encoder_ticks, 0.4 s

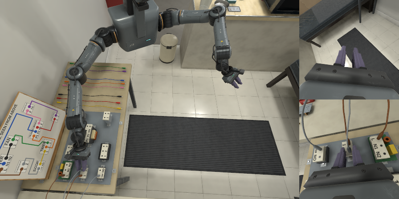R joints 89 49 -98 41 -35 -10 -74, 763 -637 56, 71 -33 -63, -43 -90 0, 23. L joints 119 44 -123 83 -70 -29 -41, 678 467 149, 57 53 -63, 39 -85 -37, 23. Torso joints 288. Base. Camera 930 -270 986, -41 16 -90, 39 92 -1
3065,2609,930,2518,1650,1938,1211,23,3400,2553,652,2997,1248,1721,1582,23,288,0,0,2048

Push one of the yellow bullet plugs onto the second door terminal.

3096,2664,939,2623,1615,1891,1227,23,3400,2553,652,2998,1248,1721,1583,23,288,0,0,2048
